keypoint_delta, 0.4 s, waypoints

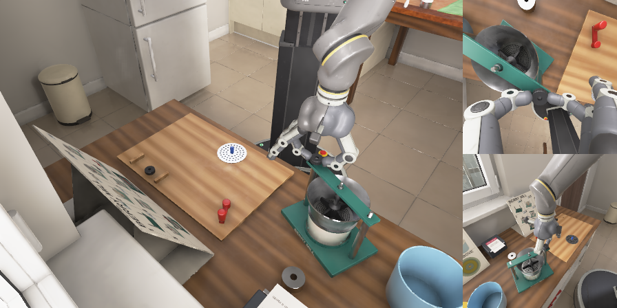R 197 541 564, 0 100 0, -87 0 50, 24, tips 0 -25 157, 30 100 174, 0 23 160, -30 104 172. Base. Camera 1461, 0 68 74, 100 1 0

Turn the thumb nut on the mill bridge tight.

R501500501469500493531501505t500505497i500494502m500488495r500497501 B500500500
